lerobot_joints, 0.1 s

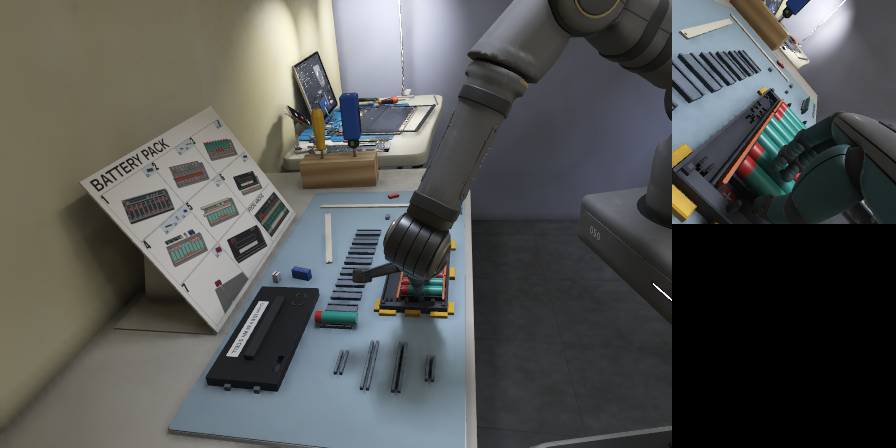R joints -6 50 7 98 128 -73 -28, 436 -63 35, -7 -23 -97, -25 -94 24, 24, tips 12 20 105, 17 56 105, 3 57 105. Torso joints 534. Base. Camera 554 582 481, 0 -89 -45, -99 6 -12
{"j1.pos": -5.5, "j2.pos": 50.2, "j3.pos": 7.2, "j4.pos": 98.4, "j5.pos": 127.5, "j6.pos": -72.8, "j7.pos": -27.8, "grip.pos": 29, "thumb_x.pos": 12.3, "thumb_y.pos": 20.2, "thumb_z.pos": 105.0, "index_x.pos": 17.4, "index_y.pos": 56.0, "index_z.pos": 105.1, "middle_x.pos": 3.3, "middle_y.pos": 56.6, "middle_z.pos": 105.2, "t1.pos": 534.2, "forward.pos": 0.0, "left.pos": 0.0, "turn_left.pos": 0.0}

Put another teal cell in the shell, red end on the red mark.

{"j1.pos": -5.3, "j2.pos": 48.3, "j3.pos": 7.5, "j4.pos": 98.7, "j5.pos": 128.0, "j6.pos": -73.9, "j7.pos": -29.1, "grip.pos": 31, "thumb_x.pos": 12.5, "thumb_y.pos": 20.0, "thumb_z.pos": 105.0, "index_x.pos": 17.4, "index_y.pos": 59.0, "index_z.pos": 105.0, "middle_x.pos": 3.1, "middle_y.pos": 56.2, "middle_z.pos": 105.3, "t1.pos": 534.1, "forward.pos": 0.1, "left.pos": -0.1, "turn_left.pos": 0.0}
